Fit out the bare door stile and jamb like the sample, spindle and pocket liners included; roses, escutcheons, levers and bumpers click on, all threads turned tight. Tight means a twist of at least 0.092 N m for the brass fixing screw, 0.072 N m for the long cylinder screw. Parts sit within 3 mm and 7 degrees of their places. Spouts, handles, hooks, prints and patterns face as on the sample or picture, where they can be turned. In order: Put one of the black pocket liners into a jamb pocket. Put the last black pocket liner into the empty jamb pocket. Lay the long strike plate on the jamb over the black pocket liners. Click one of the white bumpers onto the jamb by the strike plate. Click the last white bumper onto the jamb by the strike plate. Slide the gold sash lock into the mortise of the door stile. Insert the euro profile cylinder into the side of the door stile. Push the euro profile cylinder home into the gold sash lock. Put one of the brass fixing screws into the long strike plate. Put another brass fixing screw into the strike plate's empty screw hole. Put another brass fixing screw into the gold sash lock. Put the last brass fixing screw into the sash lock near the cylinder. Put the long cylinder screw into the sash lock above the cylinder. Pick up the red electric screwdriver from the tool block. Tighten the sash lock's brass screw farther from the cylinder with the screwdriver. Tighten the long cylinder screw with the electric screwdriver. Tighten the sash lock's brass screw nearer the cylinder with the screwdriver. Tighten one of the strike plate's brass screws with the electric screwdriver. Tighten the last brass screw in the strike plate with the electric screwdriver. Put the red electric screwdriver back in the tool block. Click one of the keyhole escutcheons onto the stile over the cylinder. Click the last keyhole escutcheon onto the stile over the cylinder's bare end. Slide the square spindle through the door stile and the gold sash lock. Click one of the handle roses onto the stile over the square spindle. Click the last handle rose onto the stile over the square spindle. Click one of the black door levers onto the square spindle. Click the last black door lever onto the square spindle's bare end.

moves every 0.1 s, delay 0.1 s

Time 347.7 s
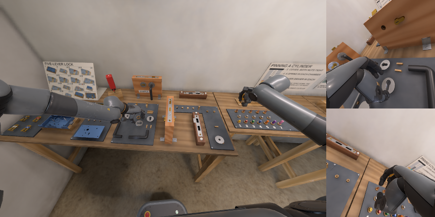C545 R623612375500600499532500595008t518529608i525563609m506544575r487540566e625568262 L460641366500600501428501431047t517485623i526421625m506421625r487460566e404533294

L501493500e501494499
L500496499e497500498
Le496503498
L500499500e496504498
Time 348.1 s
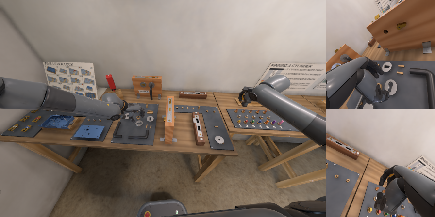C545 R623611375500600499532500595008t518529608i525563609m506544575r487540566e625568262 L460636366500600500428500431047t517485623i526421625m506421625r487460566e405529294

Le497504499
hold
hold
hold
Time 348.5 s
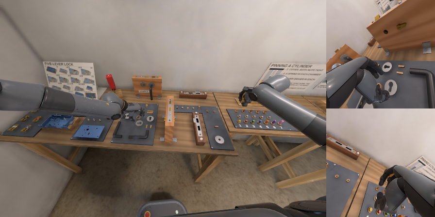C545 R623611375500600499532500595008t518529608i525563609m506544575r487540566e625568262 L460636366500600500428500431047t517485623i526421625m506421625r487460566e404531293

L500507500499499500500e496511500
L501514500499497500500e491521498
L501520500500496500500
L501521500500496500500
